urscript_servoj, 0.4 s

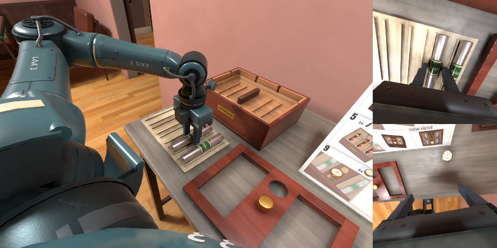R joints -5 121 36 124 -49 93 -133, 299 -280 233, 1 0 -100, 0 -100 0, 110. L joints 119 73 -123 126 -87 81 42, 354 303 29, 0 0 -100, -15 -99 0, 37. Torso joints 266. Base. Head 45 42. Camera 88 59 400, 53 53 -67, 71 -71 0
servoj([-0.0887, 2.1153, 0.6205, 2.1635, -0.8511, 1.6236, -2.3238]) # right
rq_move(0) # right
servoj([2.0695, 1.2711, -2.1421, 2.2021, -1.5128, 1.4115, 0.7374]) # left
rq_move(169) # left
set_torso([0.266])
set_base([0.000, 0.000, 0.0000])
set_head([0.7862, 0.7326])

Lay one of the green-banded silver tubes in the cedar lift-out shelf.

servoj([2.0695, 1.2715, -2.1421, 2.2028, -1.5139, 1.4112, 0.7377]) # left
rq_move(176) # left
set_base([0.000, 0.000, -0.0003])
